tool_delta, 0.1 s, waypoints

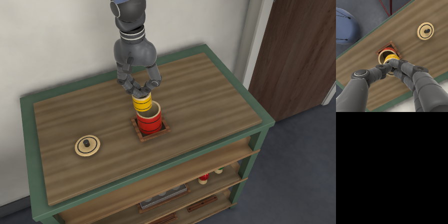R -94 555 562, 0 100 0, -97 0 23, 0, tips 0 -12 176, 15 2 175, -15 15 178. Base. Camera 746, -2 76 65, 100 2 0

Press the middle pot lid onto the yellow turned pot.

R503483511500500501500t500510495i500499499m500486494 B500501500
